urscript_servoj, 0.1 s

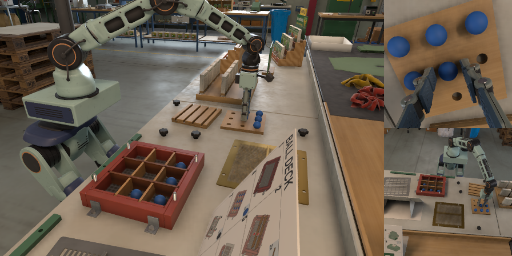R joints -25 59 4 62 -4 59 29, 601 292 42, 0 -1 -100, 0 -100 1, 41. Torso joints 338. Base. Camera 714 -733 500, -28 84 -46, 95 32 0
servoj([-0.4421, 1.0226, 0.0640, 1.0870, -0.0680, 1.0380, 0.5090])
rq_move(179)
set_torso([0.338])
set_base([0.000, 0.000, 0.0000])

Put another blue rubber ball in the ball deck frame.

servoj([-0.4363, 1.0179, 0.0684, 1.0965, -0.0641, 1.0280, 0.5040])
rq_move(210)
